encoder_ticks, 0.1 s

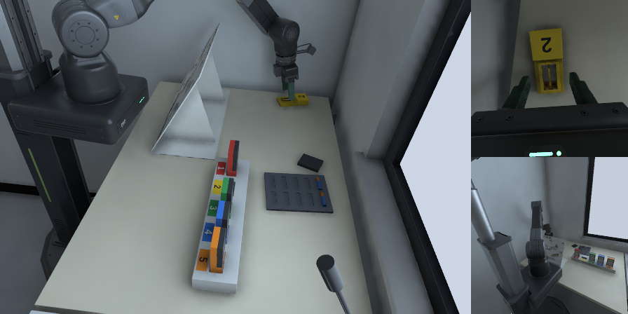R joints -40 66 69 -7 33 23, 604 350 49, 19 8 -98, 38 -93 0, 61. Torso joints 536. Base. Camera 593 -806 675, -11 76 -64, 98 19 5
1595,2803,2834,1973,2428,2307,61,536,0,0,2048

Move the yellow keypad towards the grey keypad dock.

1595,2806,2833,1973,2425,2308,61,536,0,0,2048
